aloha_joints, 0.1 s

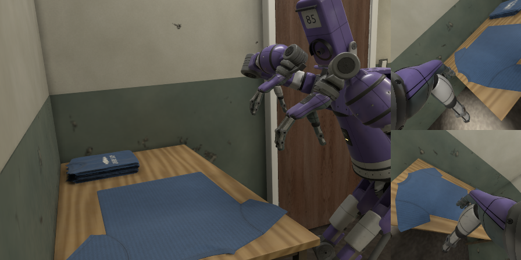R joints 136 16 -74 129 -97 109 -71, 354 29 1139, 0 0 -100, 100 0 0, 96, tips 15 -12 123, 21 106 124, 4 106 125, -13 107 122. L joints 25 67 47 125 79 -105 18, 366 412 1112, 0 0 -100, -100 0 0, 96, tips 15 12 123, 21 -106 124, 4 -106 125, -13 -107 122. Torso joints 426. Base. Camera 666 1295 1361, -2 -98 -21, -100 4 -7
[0.443, 1.167, 0.814, 2.189, 1.371, -1.835, 0.318, 1.00, 0.015, 0.012, 0.123, 0.021, -0.106, 0.124, 0.004, -0.106, 0.125, -0.013, -0.107, 0.122, 2.367, 0.281, -1.286, 2.246, -1.689, 1.907, -1.239, 1.00, 0.015, -0.012, 0.123, 0.021, 0.106, 0.124, 0.004, 0.106, 0.125, -0.013, 0.107, 0.122, 0.426, 0.000, 0.000, 0.000]

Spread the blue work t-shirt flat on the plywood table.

[0.442, 1.170, 0.810, 2.187, 1.370, -1.833, 0.318, 1.00, 0.015, 0.012, 0.123, 0.021, -0.106, 0.124, 0.004, -0.106, 0.125, -0.013, -0.107, 0.122, 2.366, 0.282, -1.287, 2.244, -1.691, 1.906, -1.242, 1.00, 0.015, -0.012, 0.123, 0.021, 0.106, 0.124, 0.004, 0.106, 0.125, -0.013, 0.107, 0.122, 0.426, 0.011, -0.027, 0.046]
